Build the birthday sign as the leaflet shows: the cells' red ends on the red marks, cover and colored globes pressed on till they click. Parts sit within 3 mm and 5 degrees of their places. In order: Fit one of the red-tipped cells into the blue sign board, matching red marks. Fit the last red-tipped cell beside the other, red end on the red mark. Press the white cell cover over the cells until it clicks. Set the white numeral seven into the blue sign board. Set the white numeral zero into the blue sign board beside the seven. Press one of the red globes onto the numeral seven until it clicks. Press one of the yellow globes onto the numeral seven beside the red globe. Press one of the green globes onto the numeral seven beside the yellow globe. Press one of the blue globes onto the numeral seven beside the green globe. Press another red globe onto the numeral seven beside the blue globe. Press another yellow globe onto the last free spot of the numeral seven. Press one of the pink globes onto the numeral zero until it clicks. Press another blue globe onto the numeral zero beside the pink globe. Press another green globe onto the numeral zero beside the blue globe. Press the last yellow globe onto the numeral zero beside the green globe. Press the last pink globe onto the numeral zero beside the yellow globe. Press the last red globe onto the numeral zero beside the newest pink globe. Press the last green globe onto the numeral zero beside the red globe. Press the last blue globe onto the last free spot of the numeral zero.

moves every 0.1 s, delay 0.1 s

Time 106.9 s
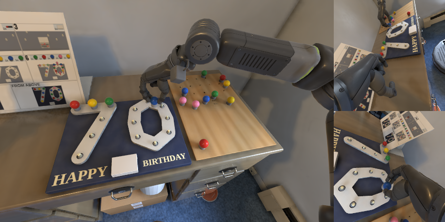C549 R495578330501600500406501535021t515529624i523564625m506564625r490542557l478542551e596534303 L401565278500600500427500431032t516485608i516421609m506456574r490460566l479461559e371550195 E485533

R439499485t501513496i499494498m500493498
R440499485t501515495i499493498m500492497r500501499e445490511
R442500485t501516495
R449502487t501517495i499492498m500491497
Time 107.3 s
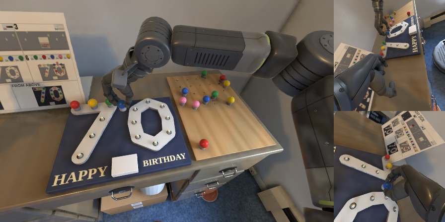C549 R470579324501600500406501535020t515529624i523564625m506564625r490543556l478542551e575530309 L401565278500600500427500431032t516485608i516421609m506456574r490460566l479461559e371550195 E485533

R460506489
R477509494
R491511497t501514496i499493498m500492497
R499508499t500511497i500494498m500493497
